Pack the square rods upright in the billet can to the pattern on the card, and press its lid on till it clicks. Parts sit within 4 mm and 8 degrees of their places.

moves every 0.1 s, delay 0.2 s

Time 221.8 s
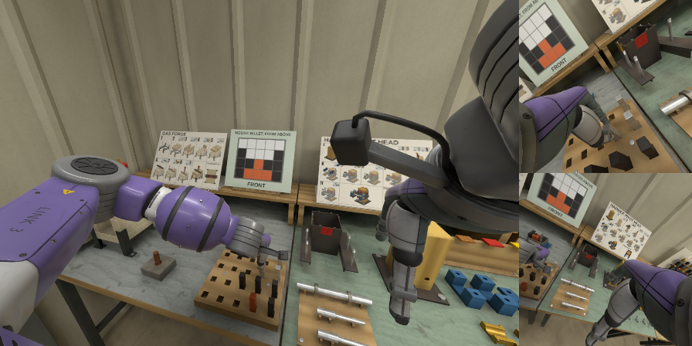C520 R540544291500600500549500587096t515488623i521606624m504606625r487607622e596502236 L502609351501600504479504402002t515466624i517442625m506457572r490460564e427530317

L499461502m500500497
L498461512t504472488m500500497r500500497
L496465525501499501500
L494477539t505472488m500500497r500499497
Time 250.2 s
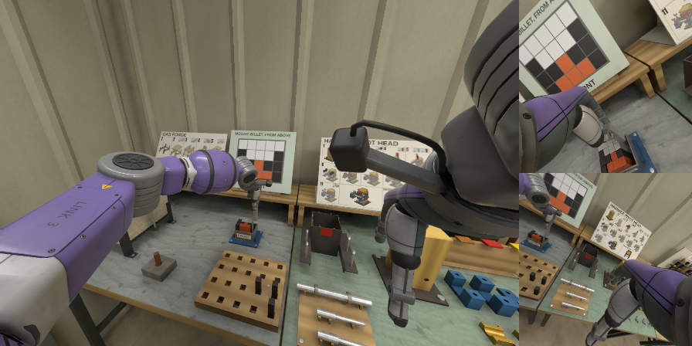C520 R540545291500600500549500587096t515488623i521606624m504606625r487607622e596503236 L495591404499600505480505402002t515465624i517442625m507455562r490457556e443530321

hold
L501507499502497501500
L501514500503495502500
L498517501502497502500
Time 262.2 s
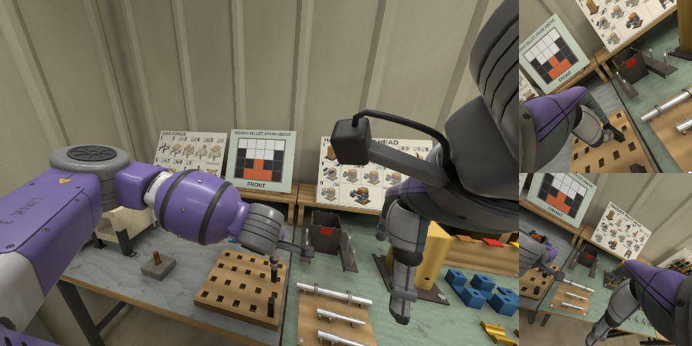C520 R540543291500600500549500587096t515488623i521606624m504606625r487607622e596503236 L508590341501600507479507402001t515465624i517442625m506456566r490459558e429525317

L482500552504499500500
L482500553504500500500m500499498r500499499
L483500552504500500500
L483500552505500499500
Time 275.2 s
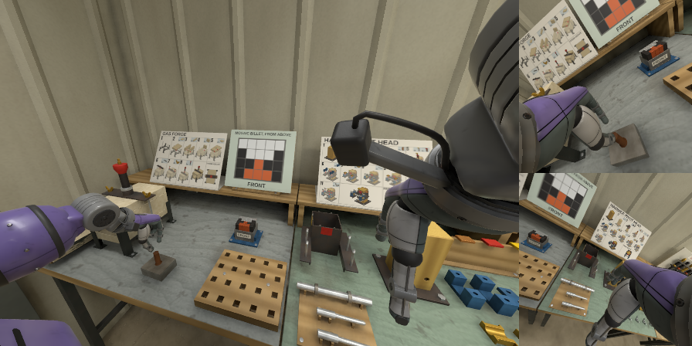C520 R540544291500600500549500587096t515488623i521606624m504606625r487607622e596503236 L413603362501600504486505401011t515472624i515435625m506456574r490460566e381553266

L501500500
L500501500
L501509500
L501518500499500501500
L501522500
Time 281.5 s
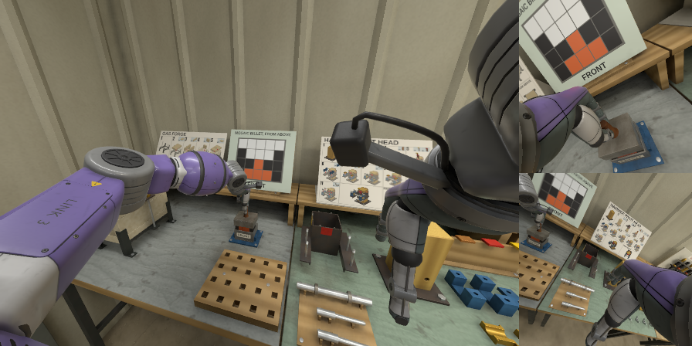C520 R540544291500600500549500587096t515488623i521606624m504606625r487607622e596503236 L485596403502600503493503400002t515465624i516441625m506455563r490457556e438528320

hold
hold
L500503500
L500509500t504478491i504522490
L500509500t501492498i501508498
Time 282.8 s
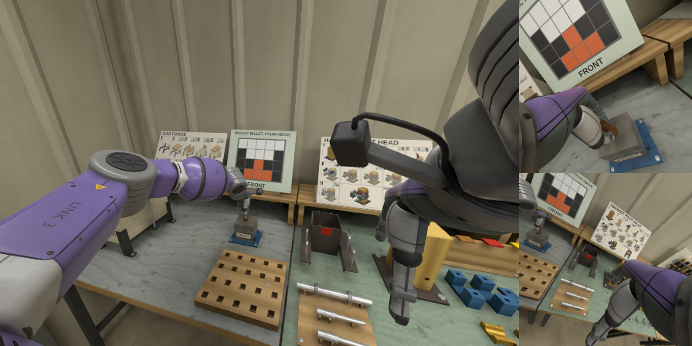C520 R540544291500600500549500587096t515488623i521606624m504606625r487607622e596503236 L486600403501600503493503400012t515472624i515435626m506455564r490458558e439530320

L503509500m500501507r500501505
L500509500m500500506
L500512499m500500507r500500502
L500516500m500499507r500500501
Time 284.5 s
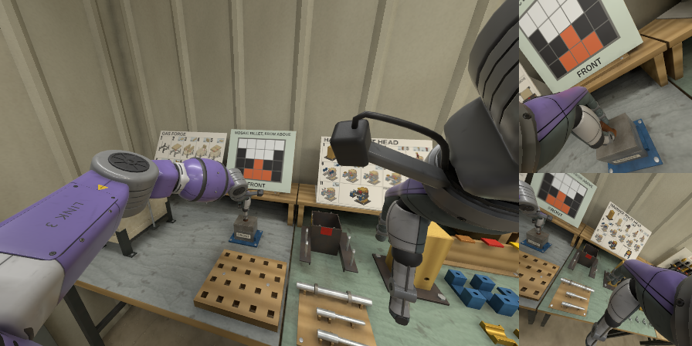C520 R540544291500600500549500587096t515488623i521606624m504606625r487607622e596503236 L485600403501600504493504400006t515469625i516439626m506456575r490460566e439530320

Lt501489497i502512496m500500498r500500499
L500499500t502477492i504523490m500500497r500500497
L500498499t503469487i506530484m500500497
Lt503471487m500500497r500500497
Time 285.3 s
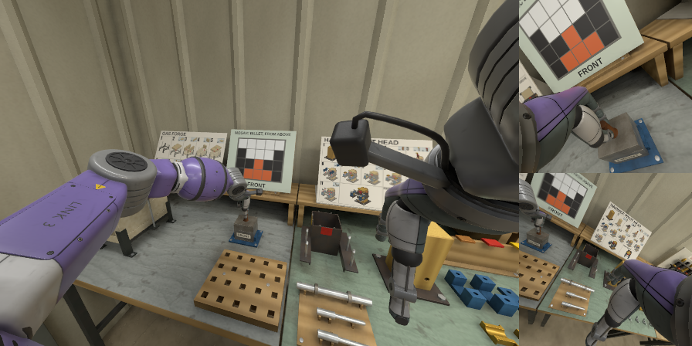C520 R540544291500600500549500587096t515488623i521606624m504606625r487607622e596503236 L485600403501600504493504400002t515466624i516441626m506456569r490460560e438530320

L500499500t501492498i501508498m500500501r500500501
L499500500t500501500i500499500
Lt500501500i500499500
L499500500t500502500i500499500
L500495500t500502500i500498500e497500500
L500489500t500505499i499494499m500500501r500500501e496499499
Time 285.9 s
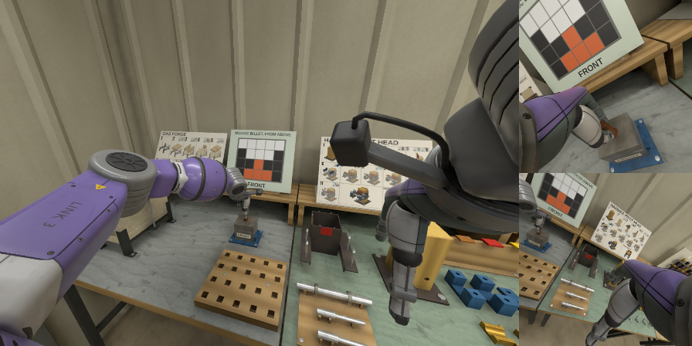C520 R540544291500600500549500587096t515488623i521606624m504606625r487607622e596503236 L485600403501600504493504400005t515468624i515439626m506456569r490460561e438530320

L500479500t500510500i499489499m500500502r500500503
L500471499m500501503r500500504
L499465495i500494500m500501503
L497462489m500500502r500500502
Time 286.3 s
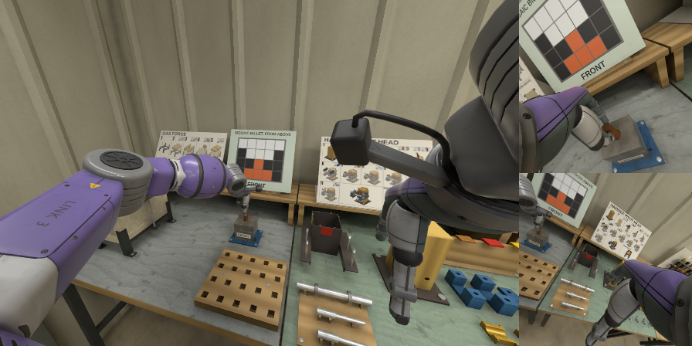C520 R540543291500600500549500587096t515488623i521606624m504606625r487607622e596503236 L485593403501600504493504400016t515475624i515431625m506456571r490460563e437527319

L494465479m500500502
L492470470r500500501
L490479464
L490486463
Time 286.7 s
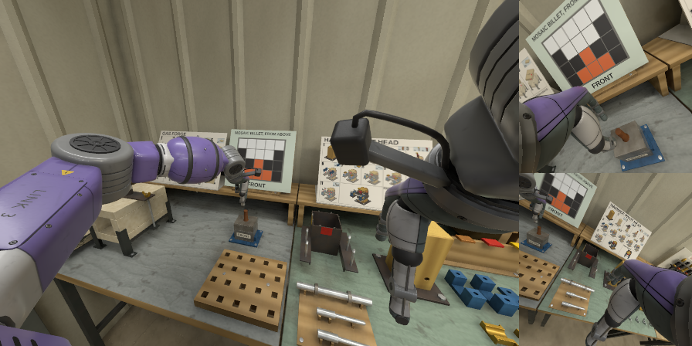C520 R540544291500600500549500587096t515488623i521606624m504606625r487607622e596503236 L483579397501600504493504400022t515479624i515428625m506457574r490460565e428519315

L492492469
L494496478
L497499488
hold
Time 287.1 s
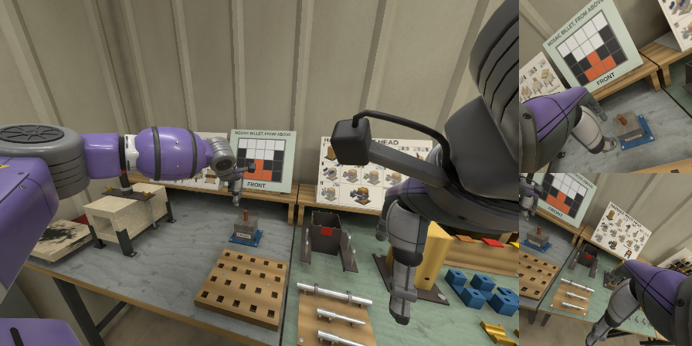C520 R540544291500600500549500587096t515488623i521606624m504606625r487607622e596503236 L480573384501600504493505400022t515479624i515428625m506457574r490460566e417517310

hold
hold
L500500500
hold
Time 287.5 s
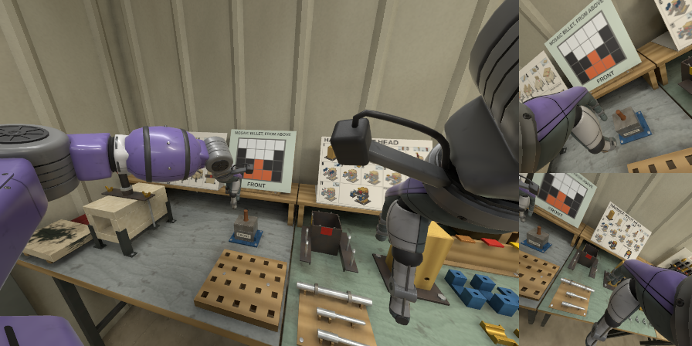C520 R540544291500600500549500587096t515488623i521606624m504606625r487607622e596503236 L479573381501600504493504400022t515479624i515428625m506457574r490460566e417517309

hold
hold
hold
hold
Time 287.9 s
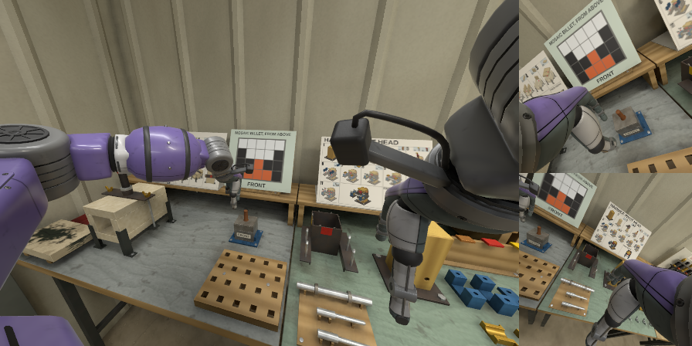C520 R540544291500600500549500587096t515488623i521606624m504606625r487607622e596503236 L479573381501600504493504400022t515479624i515428625m506457574r490460566e417517309

hold
hold
hold
hold
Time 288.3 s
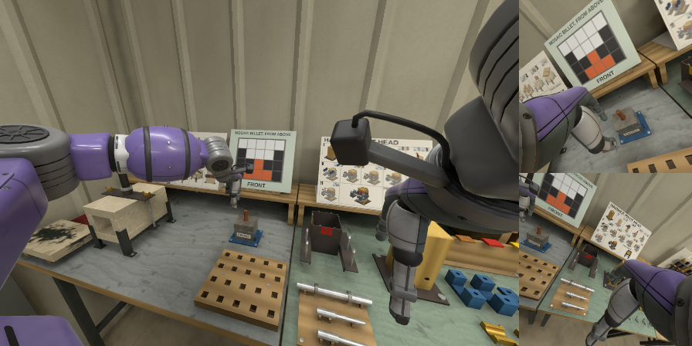C520 R540544291500600500549500587096t515488623i521606624m504606625r487607622e596503236 L479573381501600504493504400022t515479624i515428625m506457574r490460566e417517309

done
